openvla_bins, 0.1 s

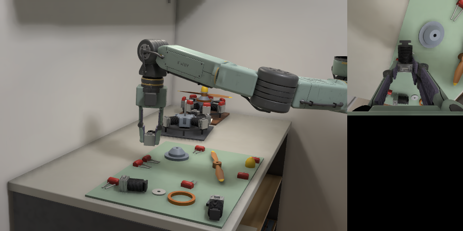R -69 60 1222, -6 97 23, 100 7 -3, 31. Base. Camera 442, 5 -97 -24

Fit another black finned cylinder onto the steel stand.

136 121 148 128 128 128 40 128 128 128
